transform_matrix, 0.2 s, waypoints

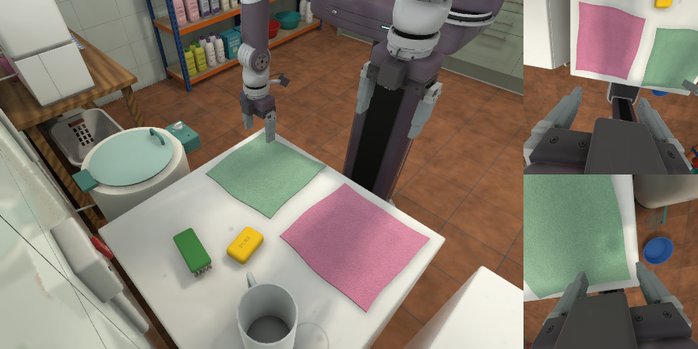R 414 -123 55, 1 4 -100, -1 -100 -4, 83. L 425 241 292, 0 0 -100, 0 -100 0, 94. Camera 902 435 637, -46 -52 -72, -73 69 -4
right matrix: 1.000 -0.015 0.009 0.414 -0.015 -0.999 0.036 -0.123 0.008 -0.036 -0.999 0.055; gripper: 0.083
left matrix: 1.000 0.001 -0.003 0.425 0.001 -1.000 -0.001 0.241 -0.003 0.001 -1.000 0.292; gripper: 0.094

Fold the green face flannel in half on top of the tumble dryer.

right matrix: 0.999 -0.034 0.007 0.397 -0.034 -0.999 0.033 -0.122 0.006 -0.034 -0.999 0.040
left matrix: 1.000 0.001 -0.001 0.425 0.001 -1.000 0.000 0.241 -0.001 0.000 -1.000 0.292
